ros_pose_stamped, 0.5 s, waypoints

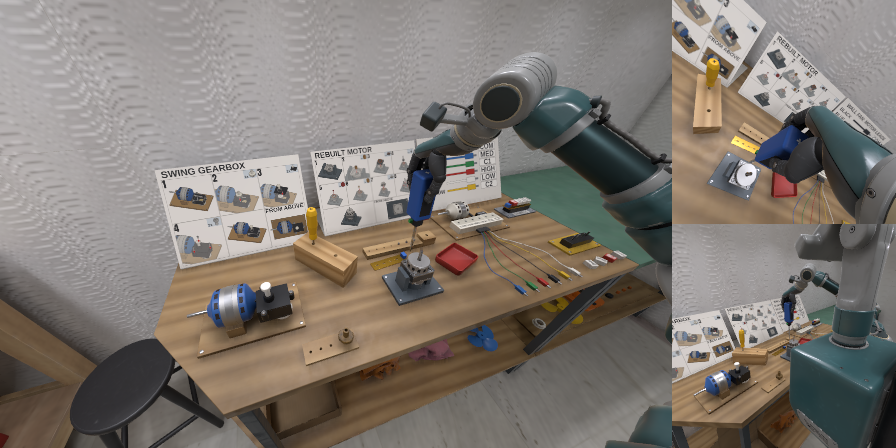R 539 -270 1133, 1 -1 -100, 99 14 1, 36, tips 17 22 124, 22 73 126, 4 73 126, -13 65 121, -27 67 109. Base. Head -9 36. Camera 140 -18 1361, 80 -12 -59, -16 -99 0
pose: {position: {x: 0.5389, y: -0.2698, z: 1.1327}, orientation: {x: 0.655, y: 0.755, z: -0.001, w: 0.005}}
gripper: {position: 0.0356}
thumb: {thumb_x: 0.0169, thumb_y: 0.0222, thumb_z: 0.1242}
index: {index_x: 0.0217, index_y: 0.0727, index_z: 0.1258}
middle: {middle_x: 0.0043, middle_y: 0.0729, middle_z: 0.1256}
ring: {ring_x: -0.0133, ring_y: 0.0647, ring_z: 0.1208}
little: {little_x: -0.0272, little_y: 0.0675, little_z: 0.1090}
base: {forward: 0.0000, left: 0.0000, turn_left: 0.000}
head: {pan: -0.157, tilt: 0.628}

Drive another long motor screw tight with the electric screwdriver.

pose: {position: {x: 0.5479, y: -0.3073, z: 1.1316}, orientation: {x: 0.776, y: 0.631, z: -0.013, w: 0.009}}
gripper: {position: 0.0199}
thumb: {thumb_x: 0.0168, thumb_y: 0.0602, thumb_z: 0.1092}
index: {index_x: 0.0204, index_y: 0.0466, index_z: 0.1178}
middle: {middle_x: 0.0043, middle_y: 0.0579, middle_z: 0.1205}
ring: {ring_x: -0.0120, ring_y: 0.0631, ring_z: 0.1203}
little: {little_x: -0.0271, little_y: 0.0673, little_z: 0.1090}
base: {forward: -0.0001, left: -0.0004, turn_left: 0.000}
